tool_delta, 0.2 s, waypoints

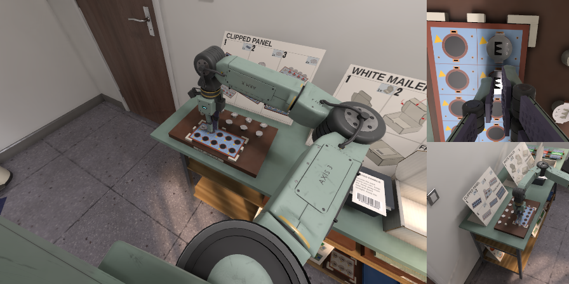R -8 456 462, 0 100 0, 48 0 88, 8. Base. Camera 517, 0 77 64, 100 0 0

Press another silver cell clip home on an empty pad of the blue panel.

R500500501500500500501 B500500500
